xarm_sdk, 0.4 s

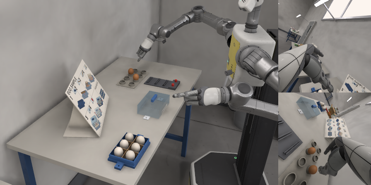R 678 -312 153, 43 -10 -89, 29 96 3, 30, tips 13 19 134, 16 83 135, 7 47 80, -11 43 71. L 431 577 373, 89 -37 -27, -44 -86 -27, 73, tips 9 10 133, 17 -112 134, 7 -47 80, -11 -43 72. Base. Camera 507 1605 936, 8 -87 -48, -100 -10 1
right.set_servo_cartesian([677.8, -311.9, 153.4, 177.8, 26.4, 162.0])
right.set_gripper_position(245)
right.move_thumb(13.4, 18.7, 133.6)
right.move_index(15.9, 82.5, 135.2)
right.move_middle(6.9, 47.1, 80.2)
right.move_ring(-10.8, 43.1, 71.1)
left.set_servo_cartesian([431.0, 577.2, 372.6, -134.5, -67.7, -70.2])
left.set_gripper_position(599)
left.move_thumb(8.8, 9.9, 133.1)
left.move_index(16.7, -111.7, 134.3)
left.move_middle(6.6, -47.1, 80.4)
left.move_ring(-11.0, -43.1, 71.6)
base.move(0.0, 0.0, 0.0)

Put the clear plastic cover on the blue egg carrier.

right.set_servo_cartesian([678.1, -311.8, 153.2, 177.8, 26.4, 162.0])
right.set_gripper_position(247)
right.move_thumb(13.7, 18.6, 133.6)
right.move_index(15.8, 82.4, 135.2)
right.move_middle(6.9, 47.2, 80.4)
right.move_ring(-10.9, 43.1, 71.2)
left.set_servo_cartesian([499.4, 552.6, 352.2, -137.7, -59.3, -71.3])
left.set_gripper_position(396)
left.move_thumb(11.8, -6.4, 134.1)
left.move_index(16.3, -91.5, 135.3)
left.move_middle(6.2, -47.5, 80.7)
left.move_ring(-11.0, -43.2, 71.5)
base.move(-0.1, -0.1, 0.0)
